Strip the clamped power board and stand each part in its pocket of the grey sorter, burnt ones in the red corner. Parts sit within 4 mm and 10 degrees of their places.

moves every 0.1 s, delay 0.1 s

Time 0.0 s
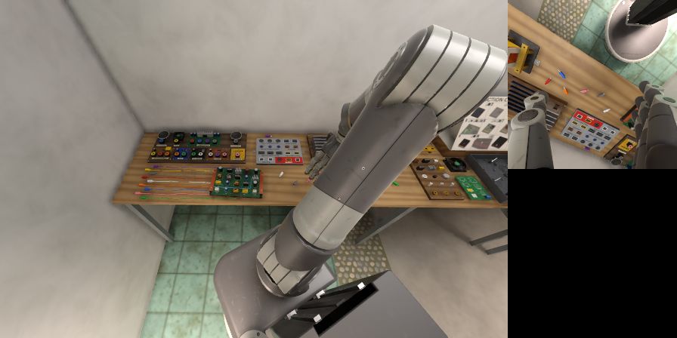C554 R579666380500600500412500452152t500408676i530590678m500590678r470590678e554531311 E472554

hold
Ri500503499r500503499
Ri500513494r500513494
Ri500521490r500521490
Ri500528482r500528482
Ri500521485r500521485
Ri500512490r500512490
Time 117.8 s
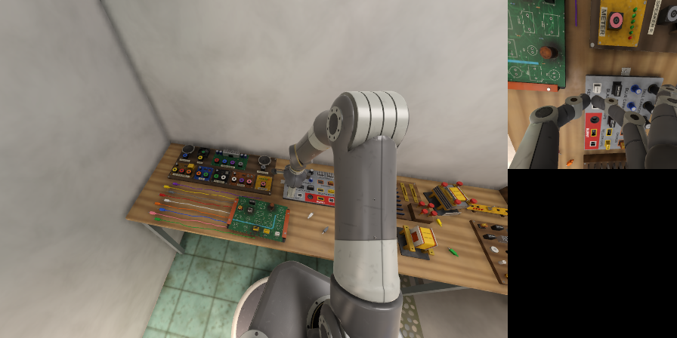C554 R541703373501600506518494598006t500483674i530619662m500512676r470623659e544551316 E526553

R465499445496502501500i500503497
R466500445495502501500
R465501445495501501500
R466505446496501501500
R469511450496502501500
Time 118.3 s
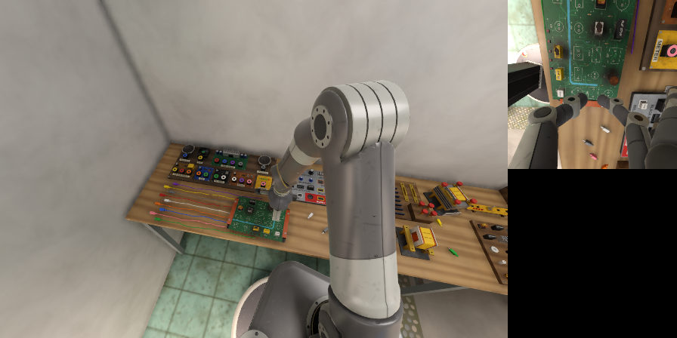C554 R523702343500600499521501598016t500479676i530624657m500519678r470624658e534542306 E526553

R480521468
R491529487
R498526497
R500517500
R501510500
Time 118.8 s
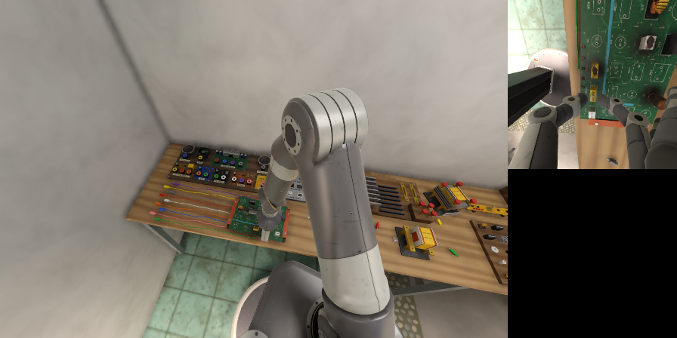C554 R514713327499600495523505597016t500479676i530624657m500519678r470624658e525548309 E526553

R500506500
R500503500
hold
hold
Rt500504500m500496500
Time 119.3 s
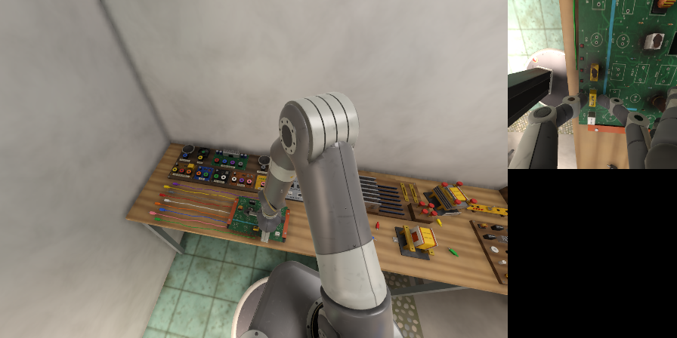C554 R514717328499600495523505597016t500479676i530624657m500519678r470624658e524551312 E526553

Rt500505500m500495500
R500500500m500495500
Rt500505500m500495500
Rt500501500m500498499
Rt500510496i500497503m500483493r500499501
Rt500520490i500493506m500469483r500496504
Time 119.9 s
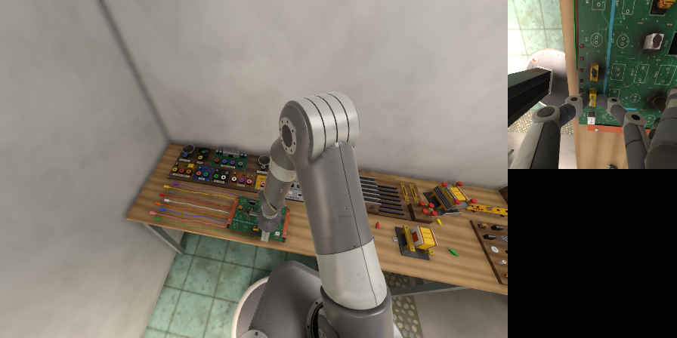C554 R514716328499600496523505597009t500483676i530624657m500515679r470624658e524551312 E526553

Rt500527485m500459475r500492507
R500499500t500526486i500492506r500491507
R500495500i500492506r500492506
R500489500i500492506r500492506
R500482499499500500500i500492505r500492505
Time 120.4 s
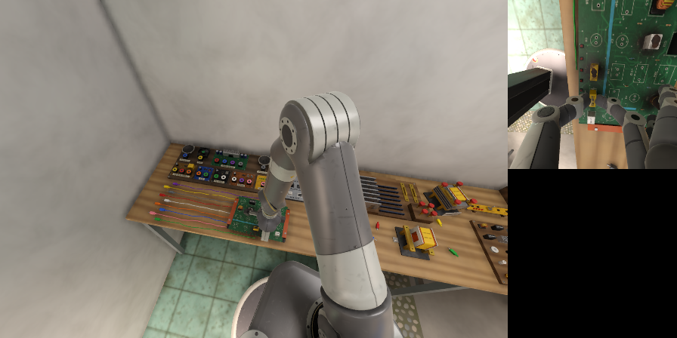C554 R514715328499600496523505597005t500485675i530614666m500514677r470614666e524551311 E526553

R502478501i500492505m500460476r500492505
R511476508i500492505r500496503
R521477516i500492505r500495503
R534485526500499500500i500492504
R543493533i500495502r500501499
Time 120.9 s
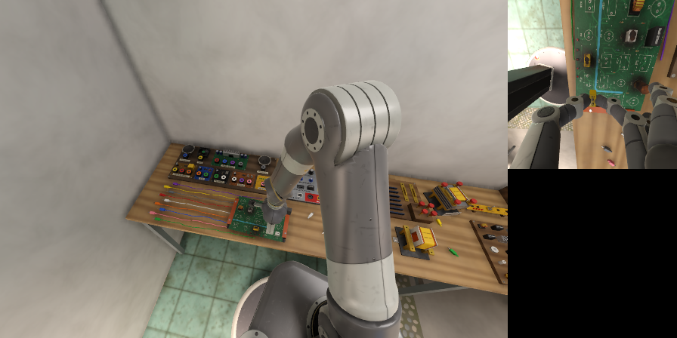C554 R520704333499600495522505597005t500485675i530602673m500514677r470605672e531542305 E526553

R548499536500499500500
R549500537500499500500i500496501
R550500537
R550500538500499499500
R550500538
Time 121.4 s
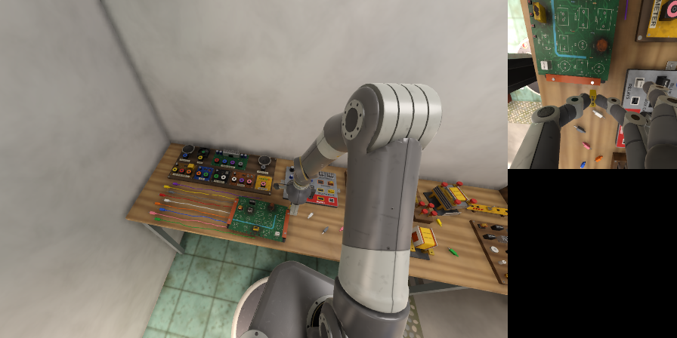C554 R546703353498600495521505598005t500485675i530595676m500514677r470603673e549545311 E526553

R549500537500499500500
R549500537
R549500538501499499500
R548502537501499499500
R545506534501499500500
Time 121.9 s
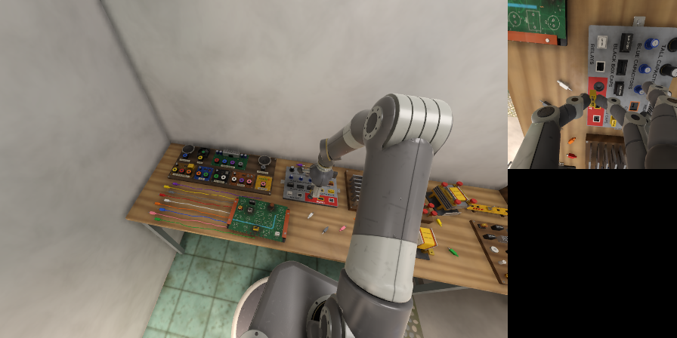C554 R573703375499600494518506598005t500485675i530594676m500514677r470603673e564555318 E526553

R537514528
R527522520
R513524510
R503522503501499499500
R500516500
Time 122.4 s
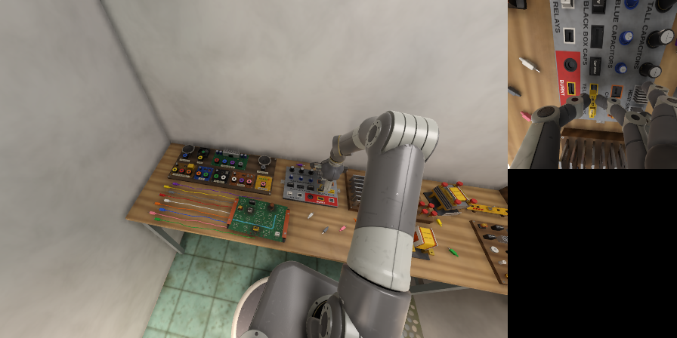C554 R588713386498600494517506598005t500486675i530594676m500514677r470603673e574569325 E526553

R499511500
R499505500
hold
R500500499
hold
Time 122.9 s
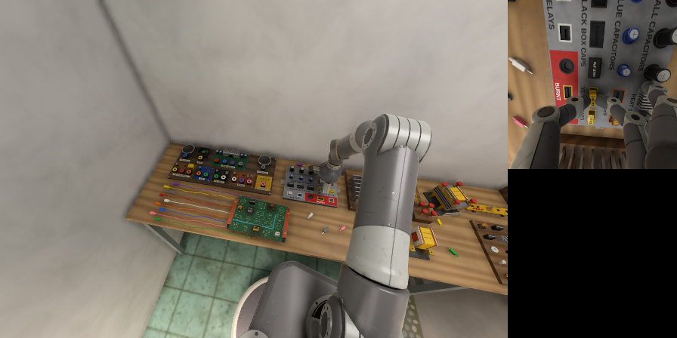C554 R588717386499600495517505598005t500486675i530594676m500514677r470603673e574573327 E526553

Ri500507497r500507496
Ri500516491
Ri500516491
Ri500516490r500507495
Ri500514491r500509493
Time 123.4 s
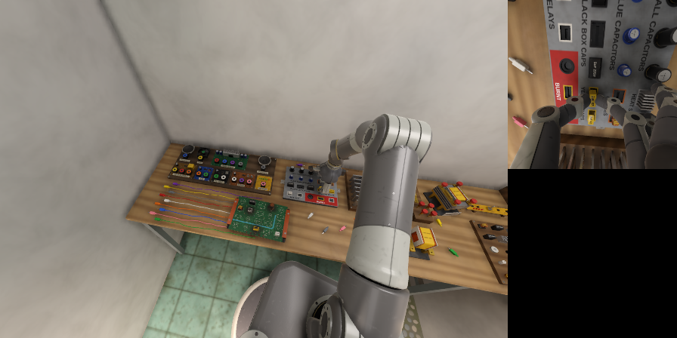C554 R588717386499600495517505598005t500486675i530609668m500514677r470609669e574573327 E526553

Ri500511492r500509493
Ri500509493r500509492
Ri500508494r500510491
hold
hold
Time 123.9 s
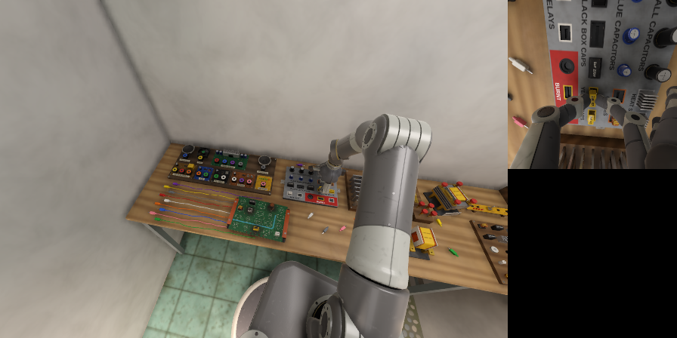C554 R588717386499600495517505598005t500486675i530625656m500514677r470622659e574573327 E526553

R500501499504501500500
R500503499507501499500
R500504499
R500504500
R500504500
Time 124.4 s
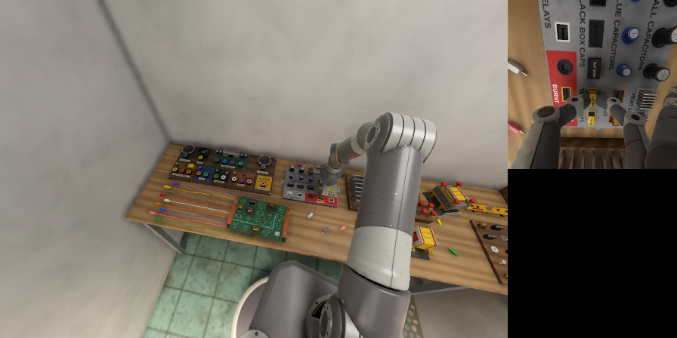C554 R587718386500600501518499598005t500486675i530625656m500514677r470625656e574571326 E526554

R500501500501500500500
hold
hold
R500501500t500519491m500469484
Rt500507498m500489496
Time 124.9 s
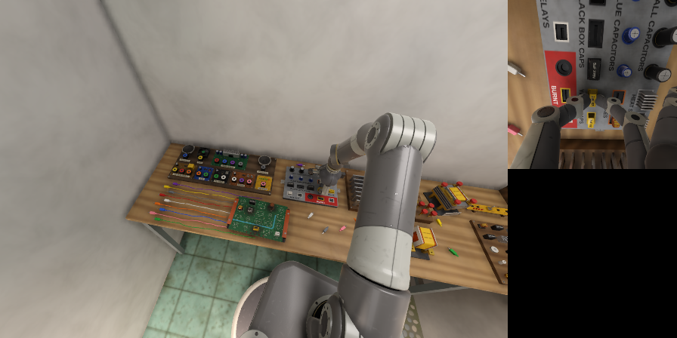C554 R587719386500600502518498598005t500485675i530625656m500514677r470625656e574571326 E526553

Rt500499500i500501500m500501500
Rt500498500m500502500
Rt500496499m500502499
Rm500501499
Rt500497500
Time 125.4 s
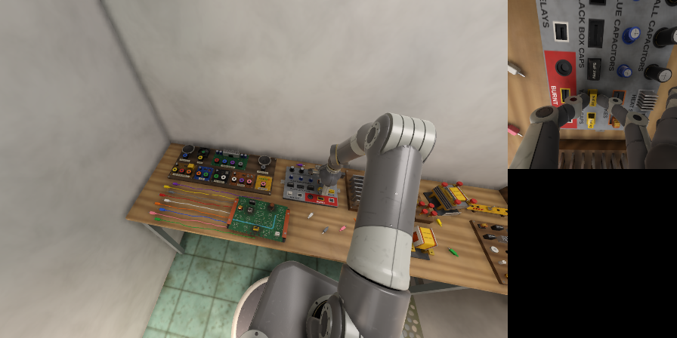C554 R587719386500600502518498598011t500483675i530625656m500517678r470625656e574571326 E526553

Rt500499500m500501500
R500494500t500498501i500500501m500502500r500500501
R500486500
R498476499t500498501i500499501r500499501
R494468498t500498501
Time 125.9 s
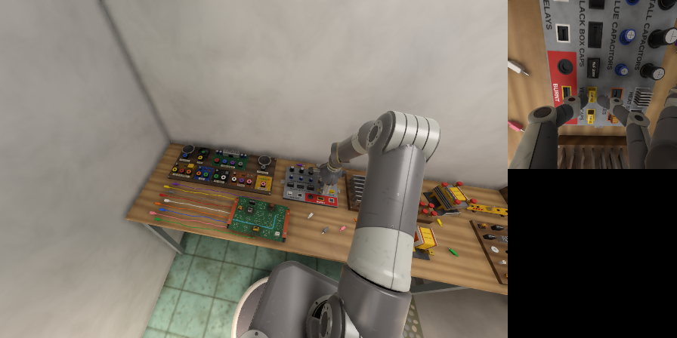C554 R587715386500600502518498598015t500480675i530626656m500519677r470626656e574569325 E526553

R478469494m500501501
R458476489501501500500
R444486486i500502498
R441495484501501499500
R440500484501501499500
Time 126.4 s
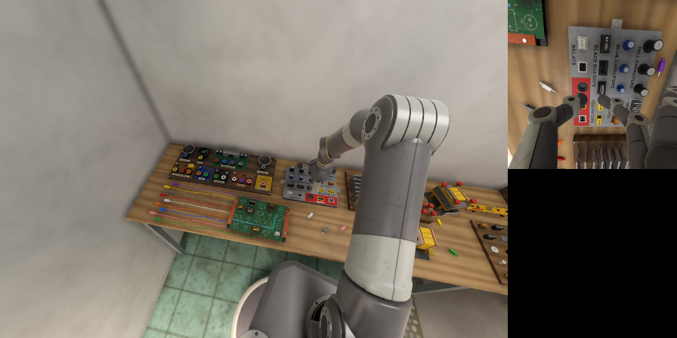C554 R568702381500600504519496598018t500479676i530623659m500520678r470625657e564556318 E526553

R439500484501501500500
R440499484501500500500
R441500484502500500500
R440500484
R439500484501501500500
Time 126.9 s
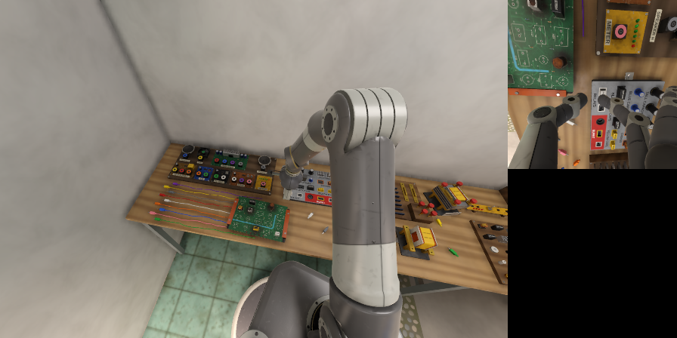C554 R535702371501600507520492598018t500479676i530623659m500520678r470625657e542550315 E526553

R440500485501501500500
R439500484502501500500
R440500484
R440500484501500499500
R443504485501500499500
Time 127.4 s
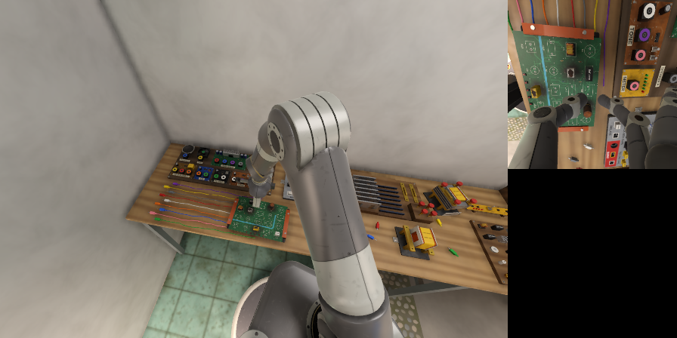C554 R502702362502599510522490597018t500479676i530623659m500520678r470625657e519549308 E526553

R446509486502501500500
R463518490
R483526495
R496524499
R500517500
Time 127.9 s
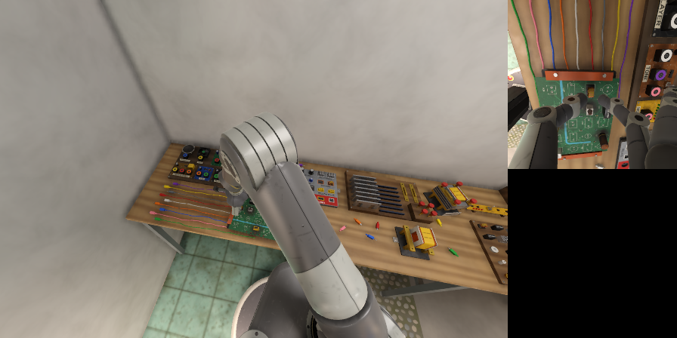C554 R482711356503599511523488597018t500479676i530623659m500520678r470625657e501556303 E526554

R500511500
R501507500
R501503500
hold
R500500499
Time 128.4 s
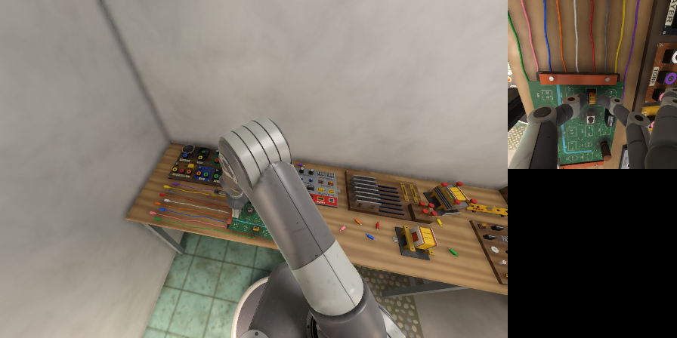C554 R482716356503599512523488597018t500479676i530623659m500520678r470625657e499560306 E526553

hold
Rt500502500i500502498m500497499
Rt500505500m500494499
Rm500494500
Rt500505500
Rt500505500m500501500
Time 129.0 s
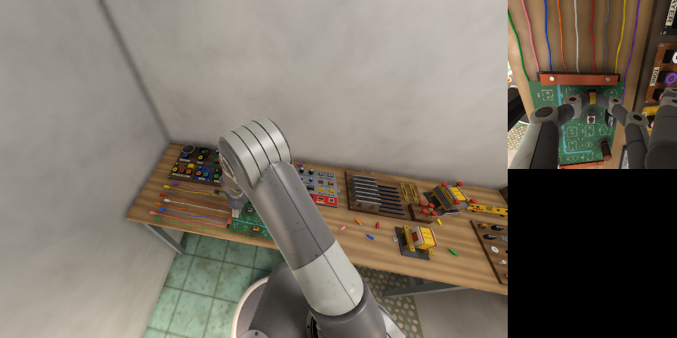C554 R482716356503599512523488597011t500482676i530622660m500517678r470625657e499560306 E526553

Rt500507497i500502498m500487495r500498502
Rt500517492i500498501m500472486r500494505
Rt500525486i500495504m500459475r500493506
Rt500525486i500492506r500492506
R500495500t500526487i500494504m500459476r500492506
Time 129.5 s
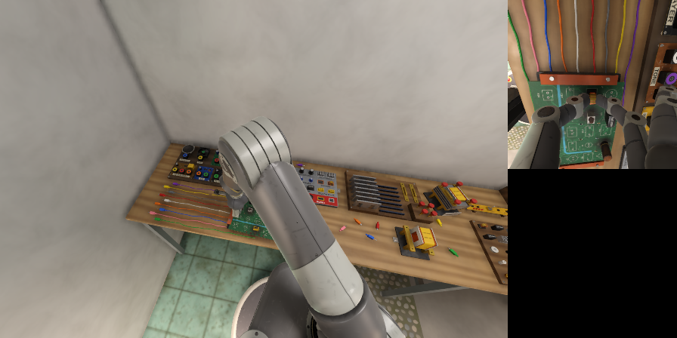C554 R482716356503599512523488597006t500485675i530615665m500514677r470619661e499560306 E526553

R500490500i500496503r500492506
R501482500i500499500r500492505
R502477500i500501499r500492505
R512476505t500525487r500492505
R527479510500499500500r500492505
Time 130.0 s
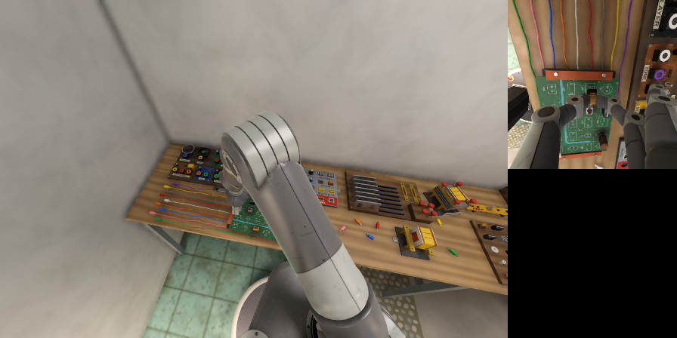C554 R483708357502599512522488597006t500485675i530604673m500514677r470608669e502555303 E526553

R544486516i500504497r500492505
R555493520r500491504
R559498522
R560500523500499500500
R561500522
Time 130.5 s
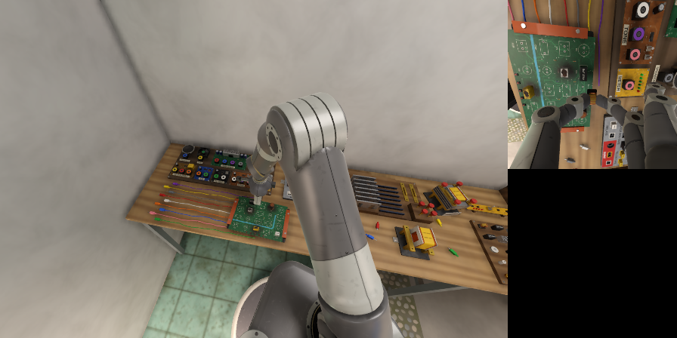C554 R509703367502599512521488597006t500485675i530602674m500514677r470596675e519550308 E526553

R561500522
R560500522500499499500
R560500522
R560500522
R561499522
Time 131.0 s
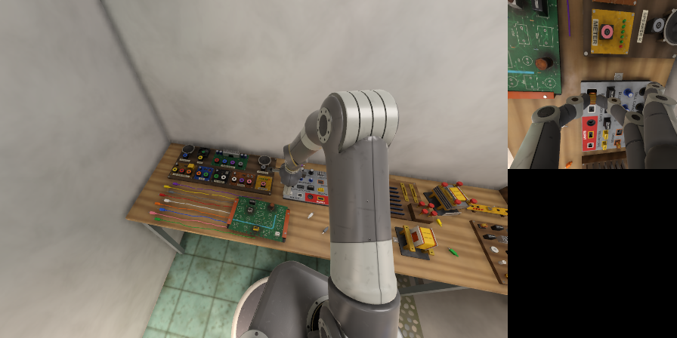C554 R542703380503599512520488597006t500485675i530602674m500514677r470595676e541552316 E526553

R561500522500499500500
R561500523
R560501522501499500500
R559502521
R550509518
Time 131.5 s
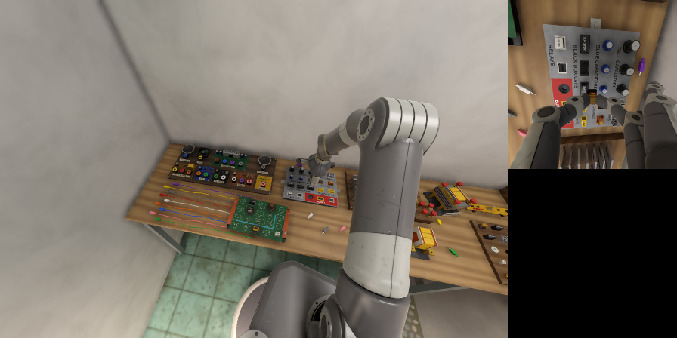C554 R575703393502599512518488598006t500485675i530602674m500514677r470595676e563558320 E526553

R540518515
R523523509500499500500
R508523504
R500519500
R498513499
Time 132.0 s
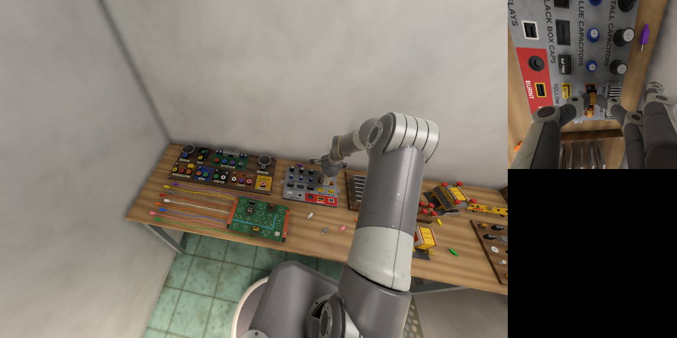C554 R590713398502599511517488598006t500485675i530602674m500514677r470595675e575571325 E526553

R499506500
hold
R500500500
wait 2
R500501500
R500502499
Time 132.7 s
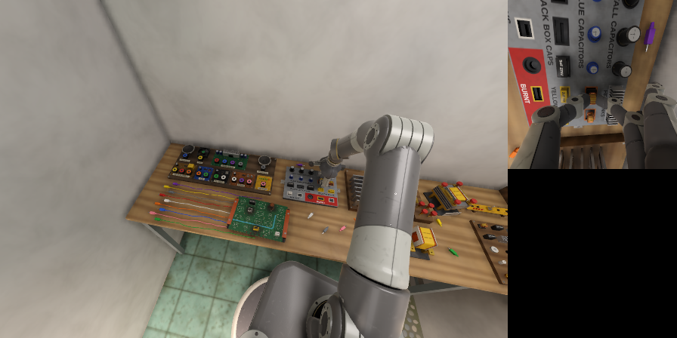C554 R590716398502599512517488598006t500485675i530602674m500514677r470595675e575573326 E526553

R500505499
R500507500
R500505500
hold
hold
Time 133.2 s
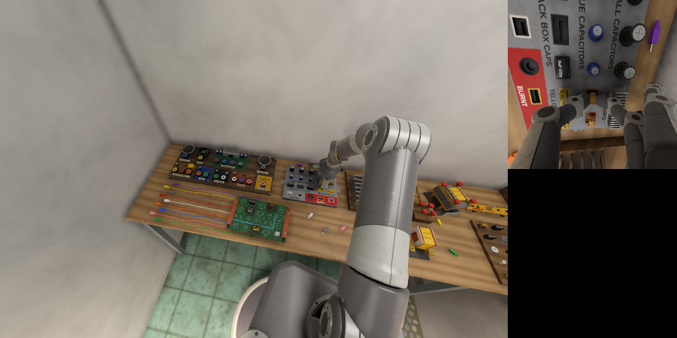C554 R590718398502599512517488598006t500485675i530602674m500514677r470595675e575575327 E526553

R500499500t500522489i500506497m500465480r500499501
Rt500509496i500502499m500484493
Rt500499500i500499500m500500501r500500499
Rt500498500i500497502m500502500r500500499
Rt500497500m500503500r500501499
Rt500497500i500497502m500503499r500501500
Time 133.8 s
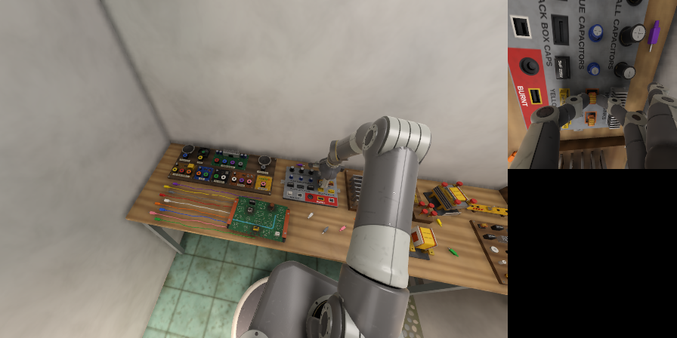C554 R590718398502599512517488598010t500483675i530602674m500516679r470594676e575574327 E526553

Rt500497500i500504498r500506498
R500498500t500497500i500507496r500508496
R500492500i500509494r500513493
R499483499t500498500i500514490m500501500r500515491
R495472496499496500500i500509494r500514491
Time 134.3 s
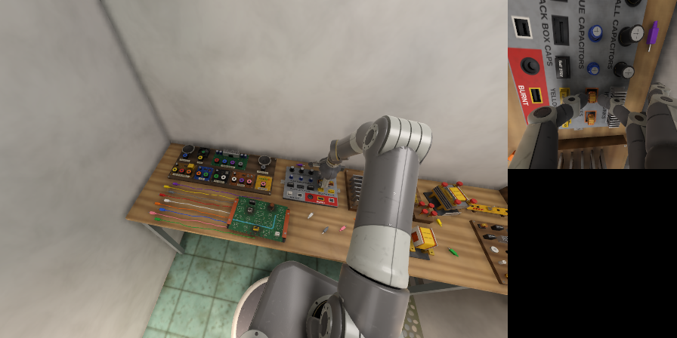C554 R590717398502599512517488598016t500479675i530606671m500519678r470603672e575573327 E526553

R488466491499490500500i500510492r500512492
R472471479499483500500i500508493r500510493
R456482467498478500500i500509492r500507494
R447492461498476500500i500510491r500506495
R446498460498475500500
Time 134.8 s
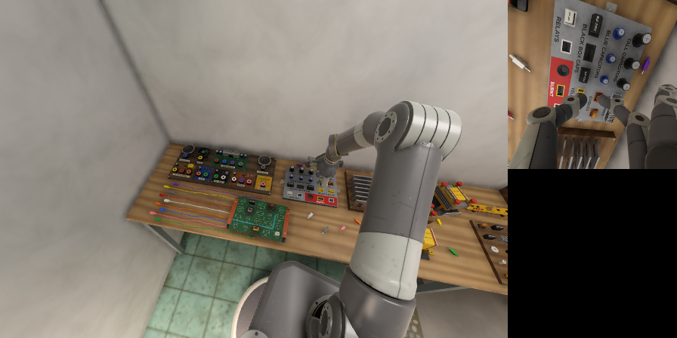C554 R578703389500599511494489599018t500478675i530617664m500520678r470621660e572558319 E526553

R447501460498475500500i500505496
R447500461498475500500i500505496
R446500460498475500500
R445500460498475499500i500501499
R446500460498475499500i500501499
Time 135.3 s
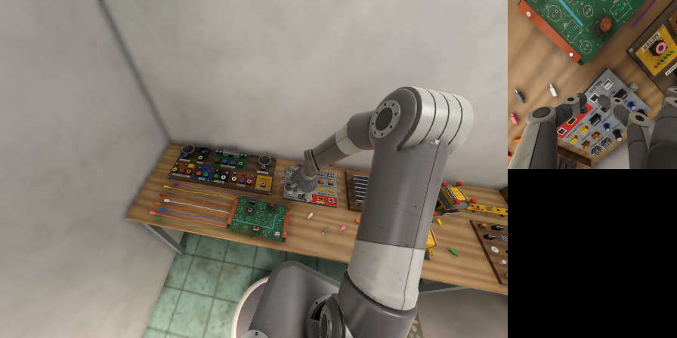C554 R549702367496600508448491585018t500478675i530624658m500520678r470625657e562548312 E526553

R446500460498474499500
R447500460498474499500
R447501461498475499500
R446502461499476499500
R448506462499477500500
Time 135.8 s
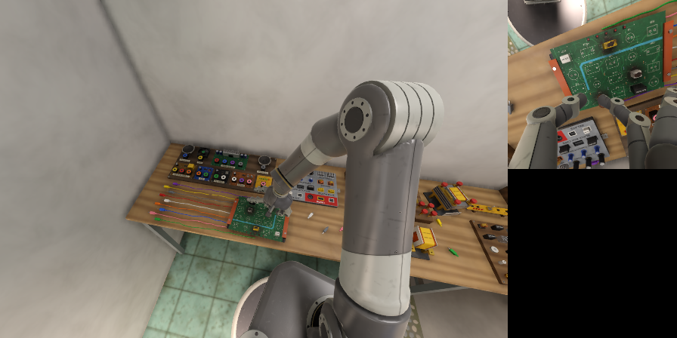C554 R519702344496600503414495550018t500478675i530623658m500520678r470625657e545543308 E526553

R462515471499482500500
R477524482499487500500
R490524492
R497518498500498500500
R501509500
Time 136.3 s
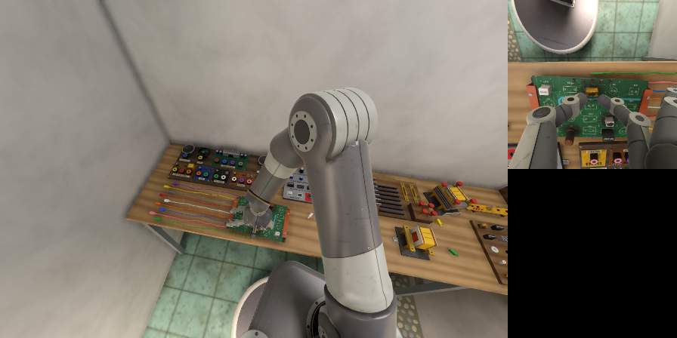C554 R502711330497600501403497523018t500478675i530623658m500520678r470625657e528548310 E526553

hold
hold
hold
R500502501t500495500m500505500
R500503501t500494500m500506500
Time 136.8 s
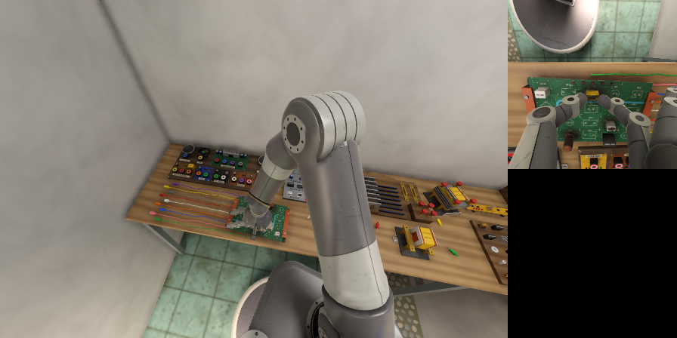C554 R502713330497600501403496522018t500478675i530623658m500520678r470625657e526550311 E526553

R500504500
R500505500
R500506500
R501505500
R501503500
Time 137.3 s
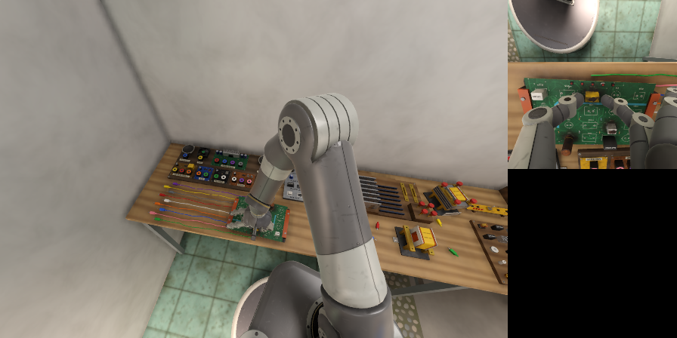C554 R502716331497600501403496522030t500473675i530623658m500526678r470625657e524552312 E526553

hold
hold
Rt500503500m500497500
Rt500504500m500496500
hold
Rt500504500m500496500
